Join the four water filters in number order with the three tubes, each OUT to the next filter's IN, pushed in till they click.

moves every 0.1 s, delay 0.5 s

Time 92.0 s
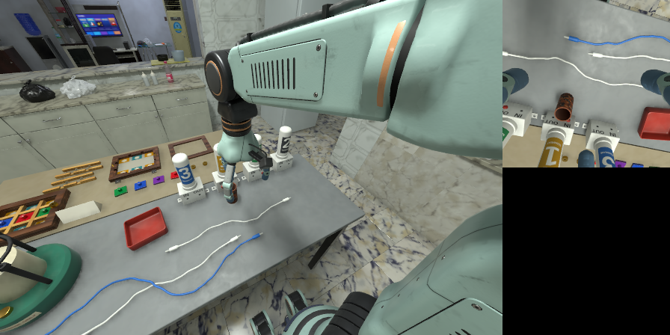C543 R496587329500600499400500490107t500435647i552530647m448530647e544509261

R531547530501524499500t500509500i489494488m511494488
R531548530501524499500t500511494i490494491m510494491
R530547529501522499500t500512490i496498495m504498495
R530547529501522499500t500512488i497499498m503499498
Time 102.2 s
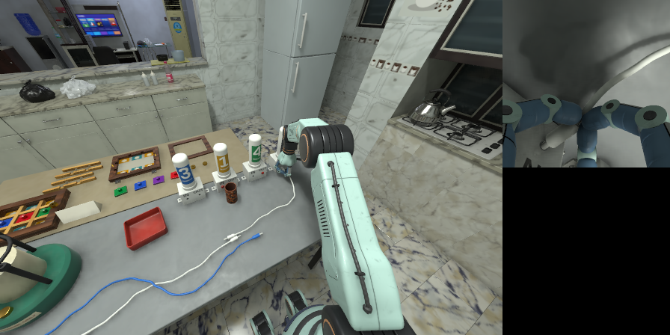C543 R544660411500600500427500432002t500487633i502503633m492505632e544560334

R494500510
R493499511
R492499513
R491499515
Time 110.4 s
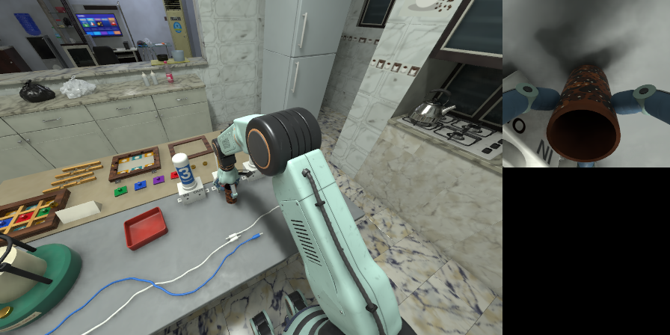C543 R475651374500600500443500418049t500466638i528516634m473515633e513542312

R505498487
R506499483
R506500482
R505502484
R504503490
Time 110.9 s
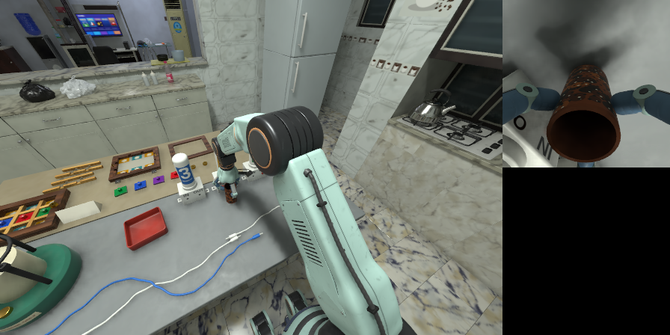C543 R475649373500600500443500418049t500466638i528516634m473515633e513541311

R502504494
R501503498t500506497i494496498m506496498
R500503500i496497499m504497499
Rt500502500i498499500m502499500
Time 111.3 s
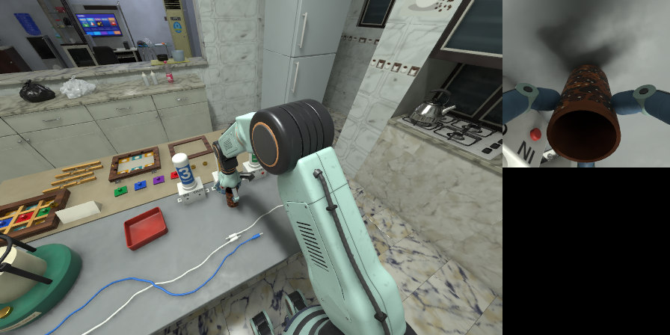C543 R478649367500600500443500418049t500466638i528516634m473515633e515536307

Rt500498502i501500501m499500501
Rt500496505i502501504m498501504
Rt500494506i504502506m496502506
Rt500490508i510506512m490506512
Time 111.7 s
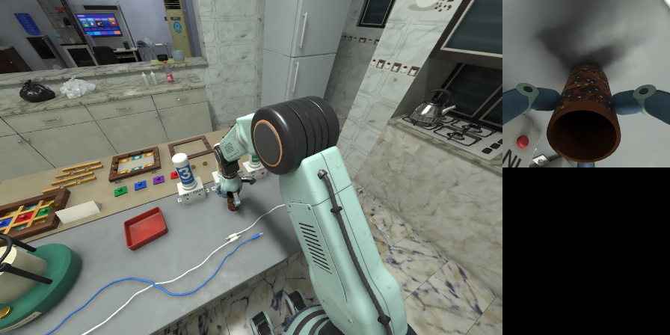C543 R479651364500600500443500418049t500466638i528516634m473515634e515535306

Rt500493505i508505509m491505509
Rt500496502i505503504
hold
Rt500500499
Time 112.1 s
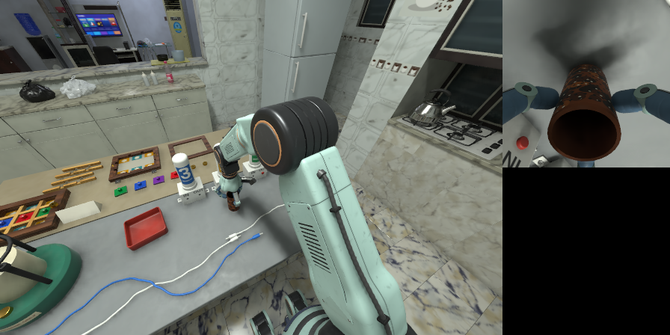C543 R479651364500600500443500418053t500464640i529517636m471516635e515535307

hold
hold
hold
hold
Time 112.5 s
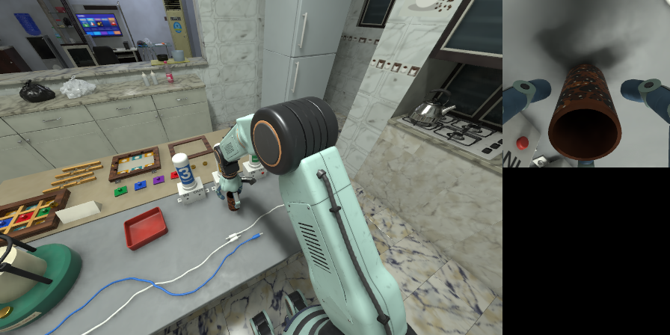C543 R479651364500600500443500418073t500455648i539522647m461522647e515535307

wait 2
R500499500
R500495500
R500490500
R500485500
R500481500
R500479500
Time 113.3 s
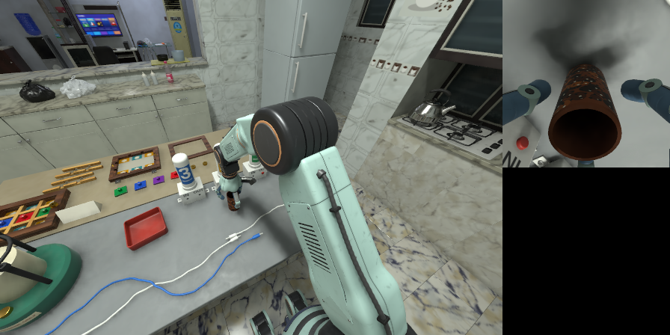C543 R479651364500600500443500418074t500455647i539522646m461522647e515535307

R500481500
R500489500
R500496500
hold
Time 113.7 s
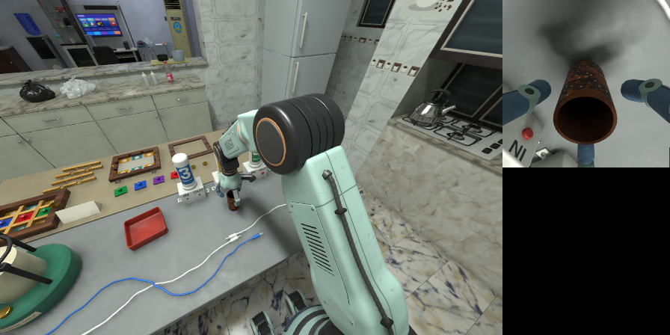C543 R479646364500600500443500418074t500455647i539522646m461522647e516534305

hold
R504500490t500505496i494497493m505497494
R509500479t500510492i489494487m511494487
R514500469t500512487i489494488m511494487
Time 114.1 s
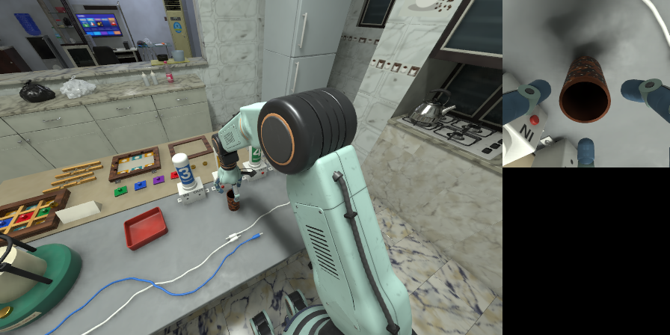C543 R479639364500600500443500418074t500455647i539522646m461522647e518531302

R516503462t500512490i491495493m509495492
R514512455i497498497m503499497
R510522454i497498499m503498499
R504527462t500499503i497498498m503498498
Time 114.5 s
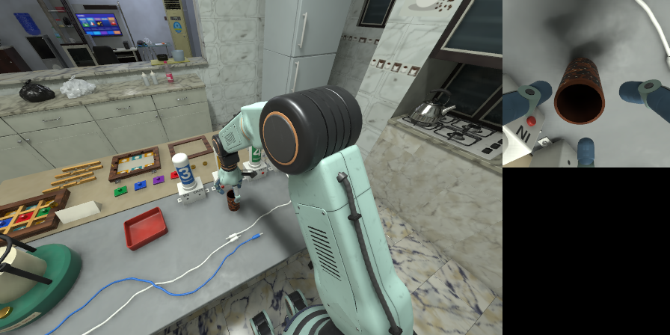C543 R481639359500600500443500418060t500460643i532519640m467519641e519528299

R499528473t500496504i493496497m507496497
R496524483t500498500i499500500m501500500
R496517490t500503497i502501501
R498509495i503502502
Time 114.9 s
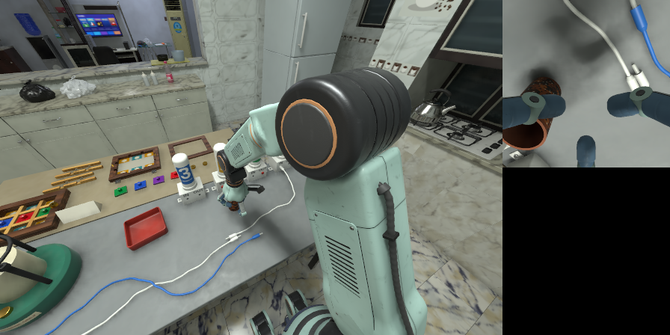C543 R487645341499600501443500418041t500472633i525514633m475515633e523522291

hold
hold
hold
R503505501t500502499i498499499m501499499
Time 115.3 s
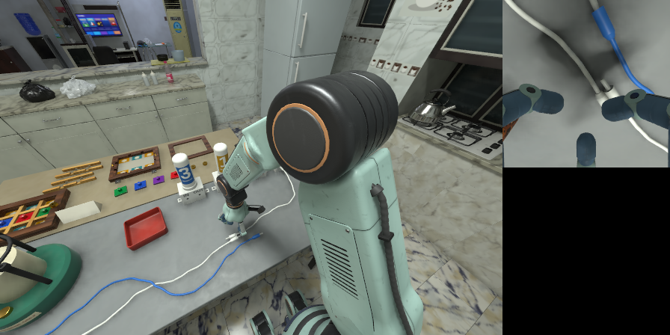C543 R486655332500600500443500418037t500470634i522513632m478513632e520524292

R507512502500499500500t500504498i496497498m504497498
R508518503t500501500i499499500m501499500
R508521503500499500500t500502499i497498499m503498499
R505519502t500501501i499500501m501500501
R503515501t500501500i498499500m502499500
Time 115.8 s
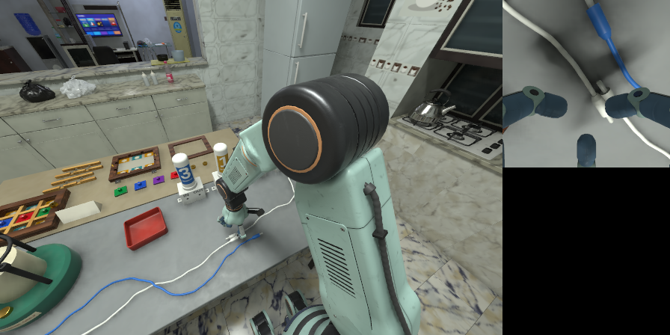C543 R486656332500600500443500418038t500473633i523514633m477514632e519525293

R502511500t500499501i501501501m499501501
R500507501t500501499i497498499m502499499
R498504503t500501501i500500501m500500501
R497501506
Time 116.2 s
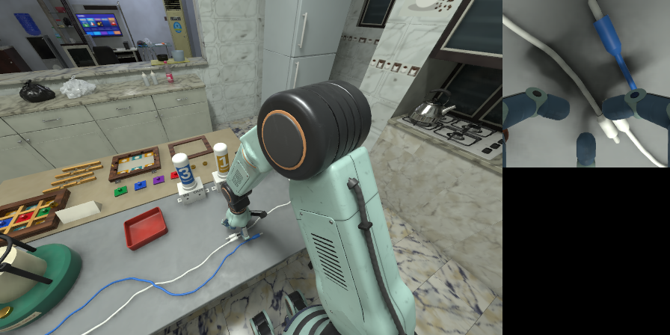C543 R489663333500600500444500417032t500475632i521512632m479512631e517528297

R496500509t500500501
R494500512
R493500514
R492500514500502500500
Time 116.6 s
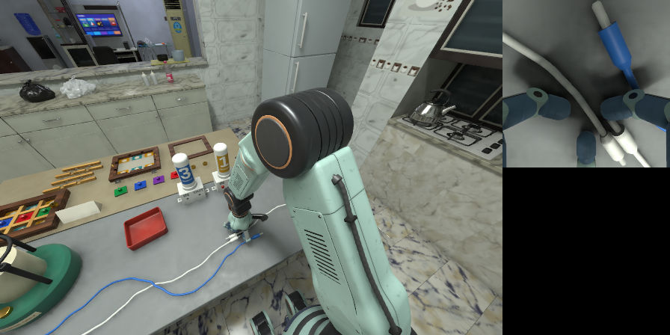C543 R489668334500600500444500417030t500476632i520511632m480512632e516530300

R491500512500504500500
R490499509500504500500
R489498505500506500500
R488498502501508500500
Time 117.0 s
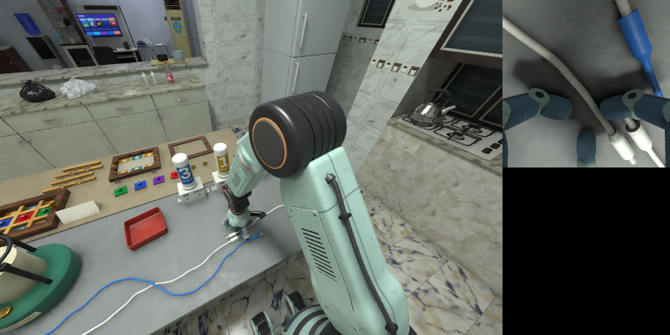C543 R487668337500600500444500417030t500477633i519511633m480511633e515532302

R487498499501509500500
R487498499500509500500
R489499500500508500500
R491499499500507500500
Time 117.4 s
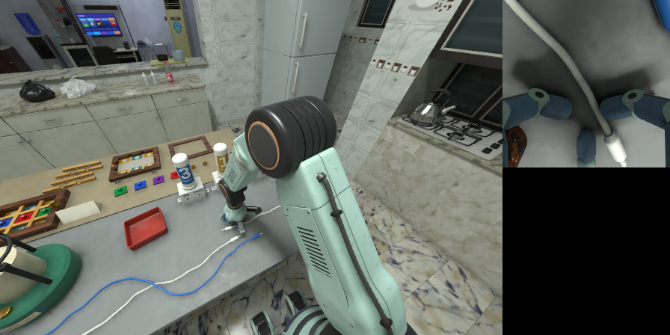C543 R484668342500600500441500420030t500477633i520511633m480511633e513534304

R496495499500504500500
R501491499
R504488499
R505488498
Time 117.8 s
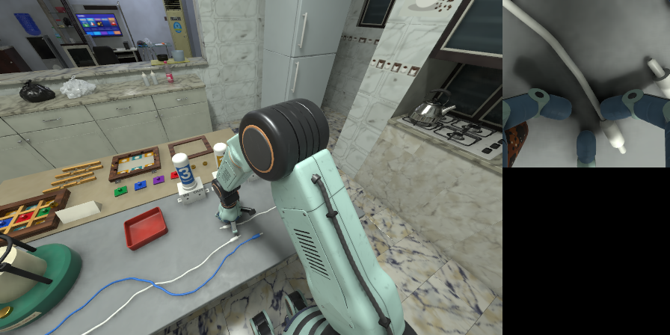C543 R477667343500600500429500429030t500477633i520511633m480511633e510535303

R503493498
hold
hold
R497502498t500499500i502501500m498501500
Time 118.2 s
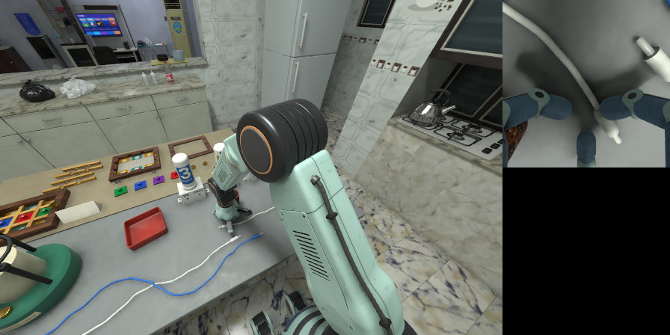C543 R476665342500600500426500433030t500477633i520511633m480511633e511534302

R495505496
R497510497
R499514498
R500512500
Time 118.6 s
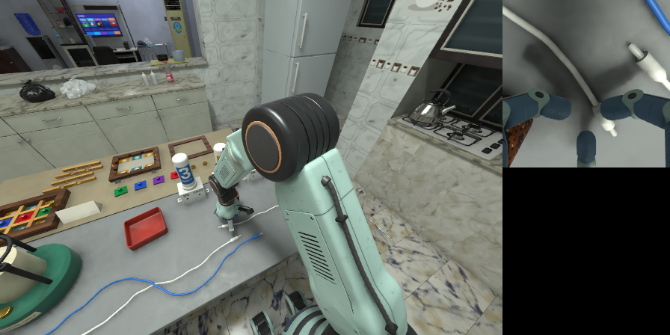C543 R477662342500600501426500433030t500477633i520511633m480511633e512532300

R500509500t500506500i495497500m504497500
R500506500
R500504500i495497500m504497500
R500503500t500504500i495497500m505498500
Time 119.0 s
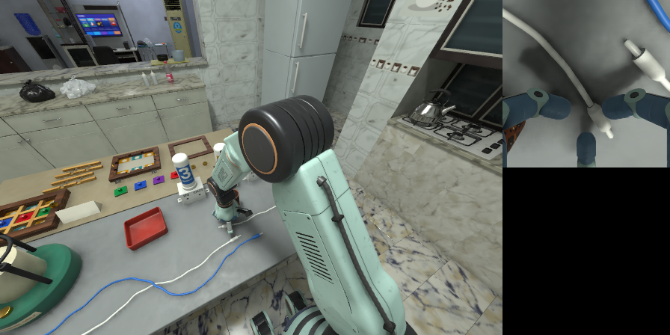C543 R476664341500600500426500433033t500476633i521512633m479512633e511533301

R500503500i496498500m504498500
Rt500503500i496498500m504498500
Rt500503500i500501500m500501500
Rt500504500i501501500m499501500
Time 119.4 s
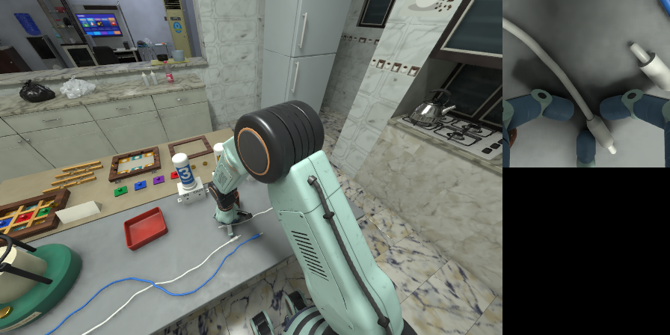C543 R476668340500600500426500433026t500480633i518510633m481511633e509536303

Rt500504500
R500503499t500504501
Rt500504501
Rt500504501
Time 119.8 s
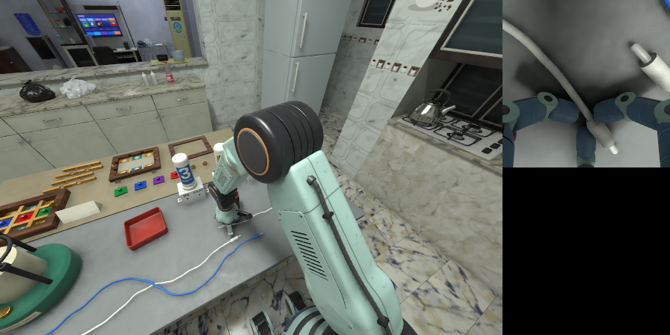C543 R476669341500600501426500433017t500484632i514508632m485508632e509536303

Rt500504501
Rt500504501
Rt500504501
Rt500504501
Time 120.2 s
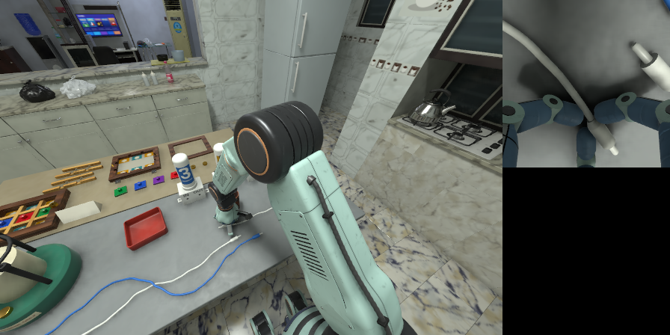C543 R476669341500600501426500433014t500489632i514508632m484509632e509536303

Rt500505501
Rt500501500i499498500m501499500
Rt500502498i496496498m505497498
Rt500504496i493494496m508496496
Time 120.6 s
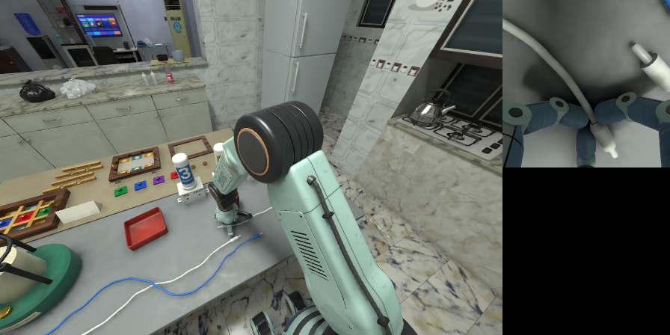C543 R476669341500600501426500433011t500494632i515509632m484509632e509536303

Ri493494496m507496496
hold
hold
hold
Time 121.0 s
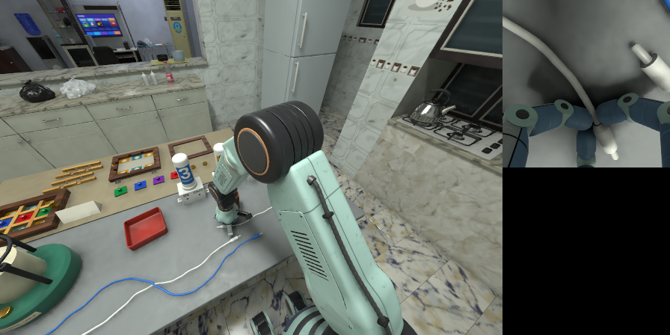C543 R476669341500600501426500433010t500497632i515510632m484509632e509536303

R500498500t500506496i491493495m506498497
R501494500t500513490i483488486m514493489
R503487500t500520481i475484474m522488478
R504481500500502500500t500521481i474483473m523487477
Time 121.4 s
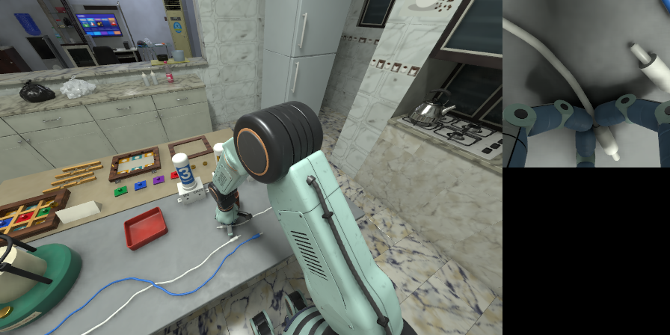C543 R476669340500600501426500433004t500498631i513509631m489505630e509536303

R507475500500510500500t500517485i477484479m519489481
R510471501500519500500t500514489i481485484m515491486
R513469503500524500500t500510492i485487489m511493490
R515470506500527500500t500509494i487489491m509494492
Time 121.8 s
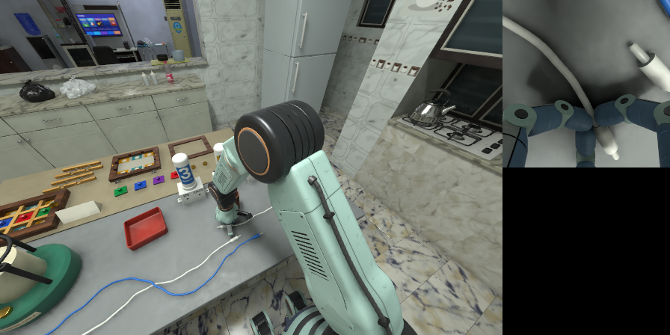C543 R476668340500600500426500433003t500498631i512509631m490505629e510535303

R517471511500530500500t500512491i484487487m512493489
R518473516499531500500t500514488i481486484m516491486
R517479521499530499500m515491486
R516484526500531499500t500511492i485488489m511494491
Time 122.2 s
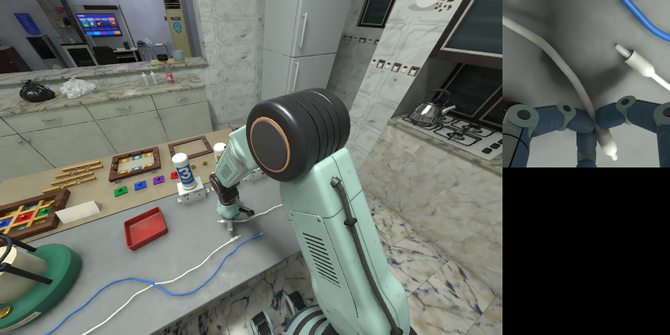C543 R479657340500600501417500445001t500500630i511510631m491505630e515529298

R514488530500532500500t500510493i486489490
R512492533500531500500m510494491
R506497535500531499500m511494491
R499502534500530499500t500511492i485488489
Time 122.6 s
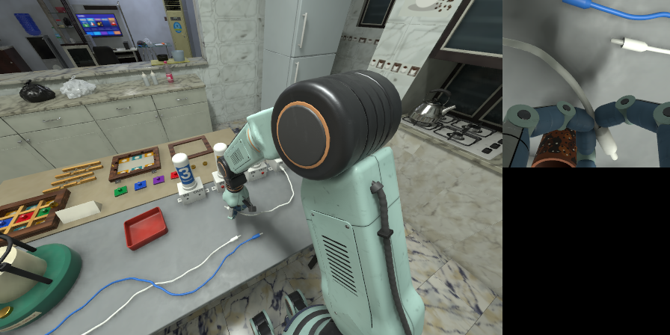C543 R487643346499600500400499491001t500500631i512510631m491505630e523523293

R494508533501528500500
R490513531501526500500t500512490i484487487m512493489
R489520525501520500500t500514488i481486484m515491486
R488526519501514500500t500511491i485488488m511494490
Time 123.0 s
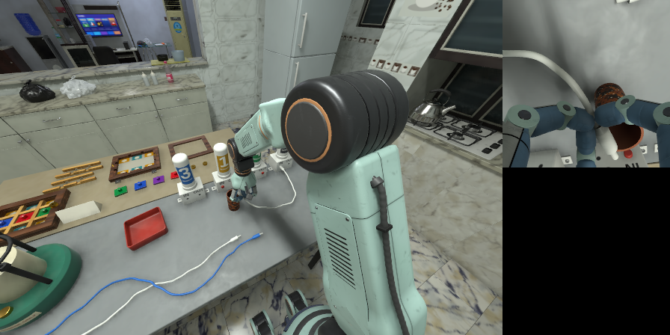C543 R493639358500600500405500532002t500499632i512510632m491505631e525525297

R490528510t500513490i482486486m514492488
R492528502500502500500t500515487i480485482m517490485
R494524498i480485483m516491485
R495519498t500511491i484488488m512493490
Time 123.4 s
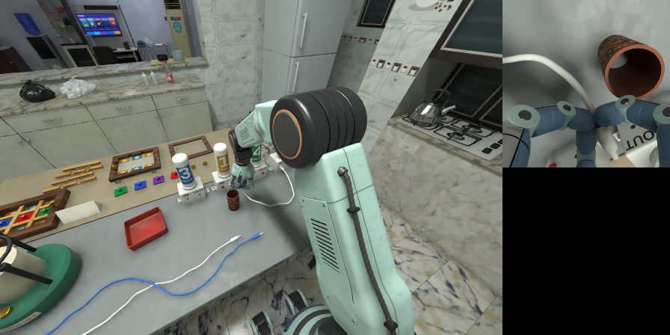C543 R491642372500600500427500569002t500500632i512510632m491505631e522533307

R497512498i485488488m511493490
R498508499
hold
hold
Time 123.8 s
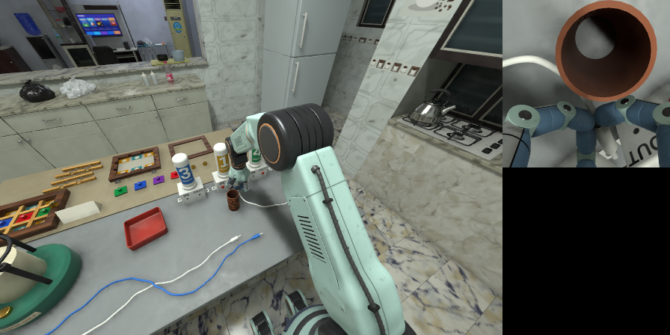C543 R487653377501600500437501578001t500500632i512510632m491505631e517541314

hold
R498500502500494500500
R496500504500487500500
R495500504500486500500
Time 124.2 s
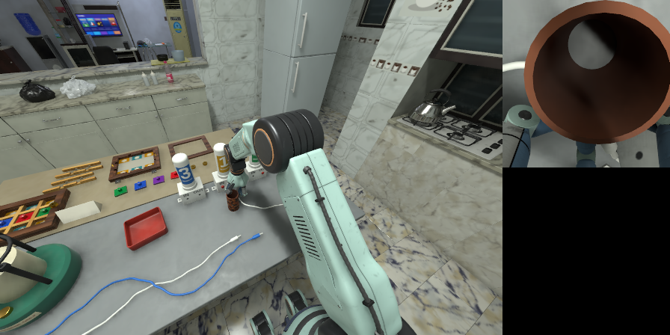C543 R485660377500600500437500578002t500500632i512510632m491505631e516545316

R496500503500487500500t500512490i483487487m513493489
R497500503500492500500i484487487m512493489
R498499503500497500500t500511491i485488488m511494490
R498499504
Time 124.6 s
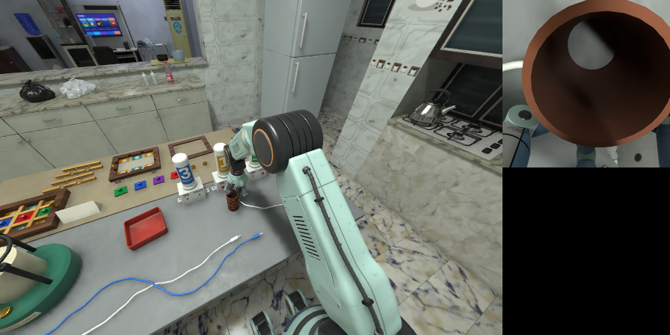C543 R484660377500600500432500573002t500500632i512510632m491505631e515545316

R498500505
R498501505
R499500504
R500500504501506501500t500512490i483487487m513493489
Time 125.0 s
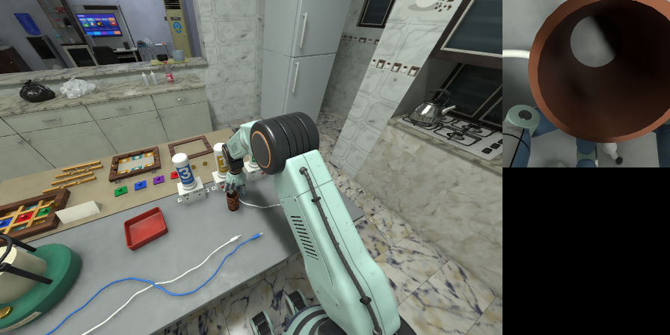C543 R483660379500600500421500562001t500500632i512510632m491505631e514546317

R502501505500513500500t500514488i481486484m515491486
R503501504500517500500t500517485i478484480m518490482
R503501503500517500500t500519483i476483477m520489480
R502500503500511500500t500520480i474482473m522487476
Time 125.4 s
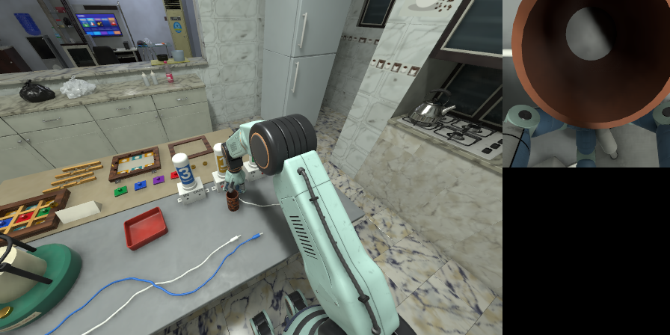C543 R482660380501600500421501562002t500500632i512510632m491505631e514548318

Rt500522478i472481469m524486472
hold
Ri472481470
hold
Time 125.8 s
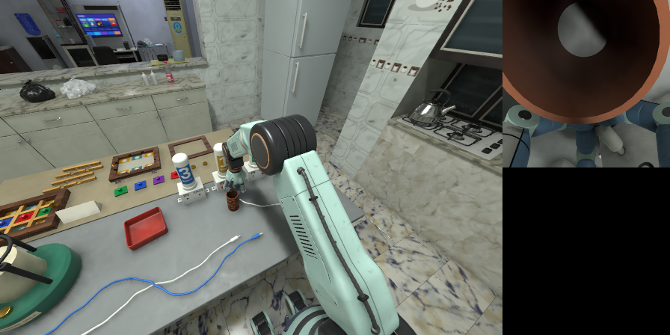C543 R483660381500600500432500573002t500499632i512510632m491505631e514548318

hold
R499500506
R497500509
R496500510
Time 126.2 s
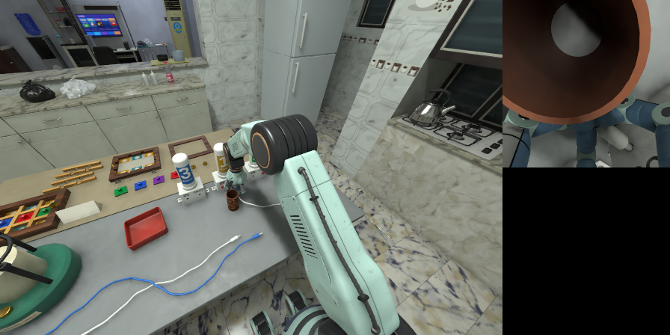C543 R483660381500600500439500579001t500500632i512510632m492505631e515548318

R496501510
R496500511
R495500513
R495499514
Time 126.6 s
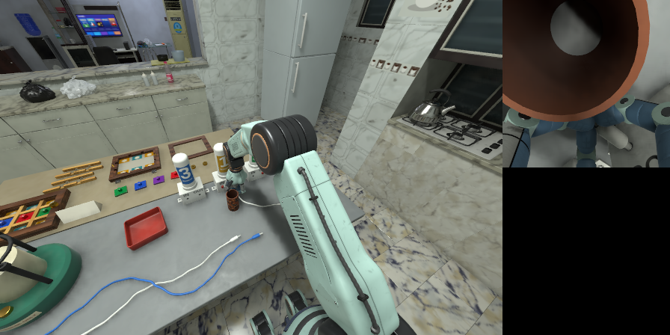C543 R483660383500600500439500579001t500500632i512510632m492505631e514549319

R494499515
R494499516
R494498516i472485471
hold
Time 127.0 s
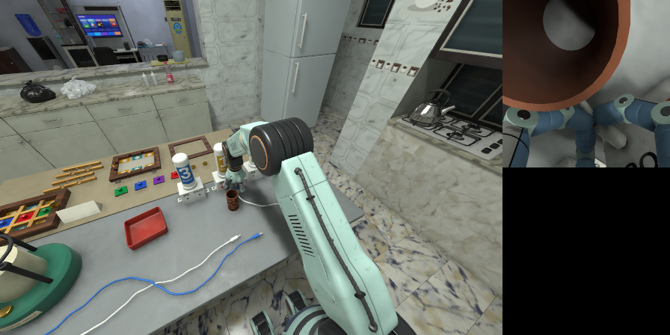C542 R482660384501600500438500579001t500498632i512508632m492504631e514551321

R497500511
R500500505
R503499499
R504499497
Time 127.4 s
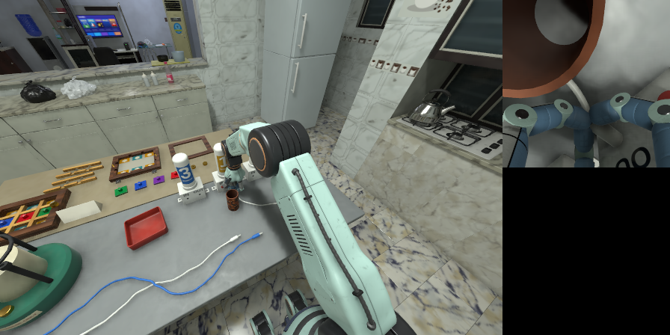C542 R481660386501600500438501579000t500497632i511505631m491502631e513552322

R505500495m524488472
hold
hold
Ri473482471m524486471
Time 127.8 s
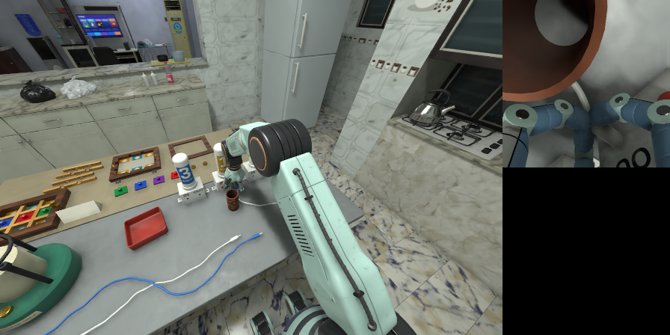C543 R481660385500600501438500579000t500498632i511506631m491503631e513551321

hold
R500500500500500500500
hold
hold
hold
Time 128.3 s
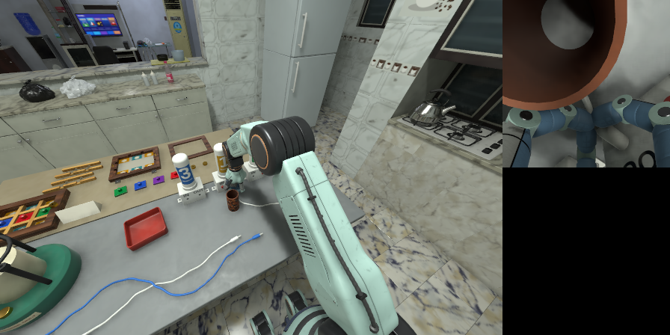C543 R482660383500600501439500579000t500500632i510508631m492505631e514549319

R500500500500500500500
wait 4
R502499499500498500500t500517482i476485476m521488476
R503499498500495501500t500500493i490493490m507496490
R503500497500494501500t500481501i507503500m490506500
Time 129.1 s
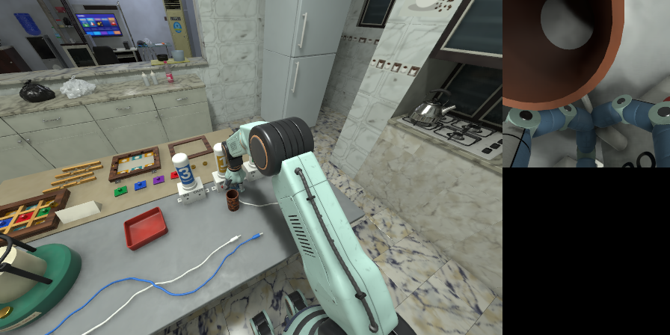C543 R482660383501600500438500578000t500500632i510508631m492505631e514550319

R502500497500493500500t500478501i513506502m485509502
R502499496500492500500t500473502i514508503m485509503
R501498498500492500500t500483501m491505502
R501499500500493500500t500494500i503502500
R500498500500494500500i499500500
